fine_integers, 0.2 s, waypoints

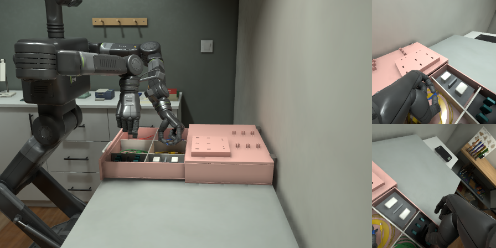R 398 -299 964, -4 26 -96, 17 -95 -26, 15, tips 18 26 107, 17 68 108, 6 44 74, -10 40 66, -21 39 59. L 487 -188 878, -19 -43 -88, -95 32 5, 0, tips 18 -35 107, 19 -55 108, 7 -45 63, -11 -43 56, -22 -42 51. Base. Camera 671 -1286 1324, -10 95 -31, 99 11 0
39769,-29912,96440,-28654,-2535,287,1462,1767,2621,10652,1706,6776,10825,620,4391,7431,-1001,3984,6629,-2128,3874,5910,48672,-18823,87817,15919,-21821,3332,23,1803,-3472,10657,1941,-5510,10802,656,-4479,6297,-1054,-4311,5586,-2219,-4218,5059,0,0,0

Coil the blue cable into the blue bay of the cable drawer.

39758,-29942,96430,-28654,-2530,290,1457,1764,2628,10650,1695,6768,10825,618,4405,7366,-1004,3988,6647,-2093,3877,5909,48683,-18016,87779,15708,-22029,3229,0,1858,-4276,10357,2143,-4274,9804,656,-4482,6290,-1075,-4338,5579,-2181,-4218,5052,4,-10,0
